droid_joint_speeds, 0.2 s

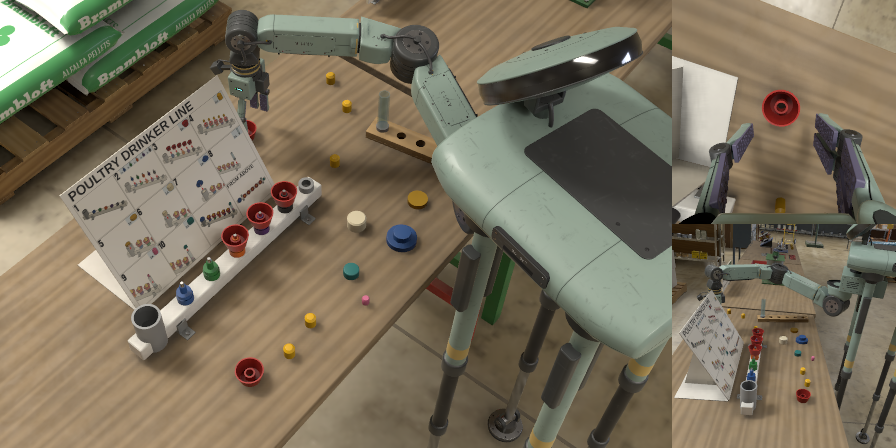R joints 20 103 -91 73 -76 93 21, 805 186 71, -1 1 -100, 54 -84 -1, 76. Torso joints 590. Base. Camera -473 857 1528, 50 -35 -79, -58 -81 0

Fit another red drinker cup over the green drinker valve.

[-0.18, -0.07, -0.10, -0.22, -0.08, -0.06, 0.08, 0.37, 0.000, 0.000, 0.000, 0.00]
